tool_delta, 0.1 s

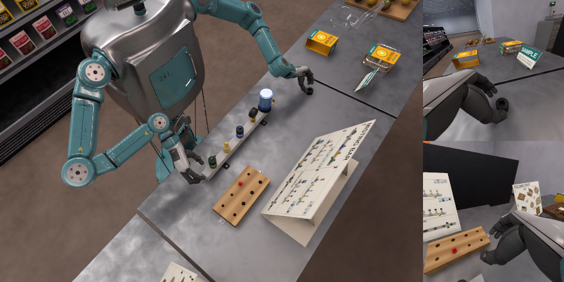R -117 878 422, 57 82 0, 0 0 -100, 44, tips 15 17 125, 22 76 126, 4 77 126. L 366 1010 899, 46 84 -30, -54 0 -84, 45, tips 16 -17 125, 22 -76 125, 5 -77 126. Base. Camera 1049, -8 85 52, 100 9 0

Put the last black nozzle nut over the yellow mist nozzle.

R500500500500500500499t499499500i500500500m500500500 L500500512500500500501t500501500m500500500
